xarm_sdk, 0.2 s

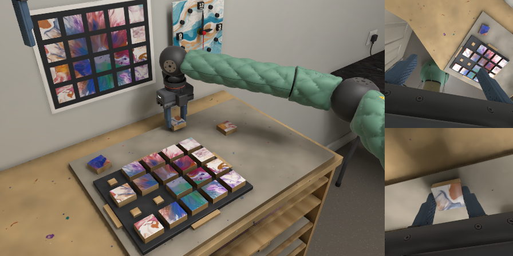R 884 -540 43, 0 0 -100, -31 -95 0, 47. L 872 -68 430, 0 0 -100, 0 -100 0, 110. Camera 334 146 611, 48 -68 -56, -81 -58 1
right.set_servo_cartesian([884.5, -539.9, 43.2, 179.9, 0.1, -18.3])
right.set_gripper_position(364)
left.set_servo_cartesian([872.4, -67.6, 430.3, -179.9, 0.1, 0.0])
left.set_gripper_position(850)

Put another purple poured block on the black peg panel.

right.set_servo_cartesian([882.4, -522.3, 70.7, 180.0, 0.2, -12.9])
right.set_gripper_position(318)
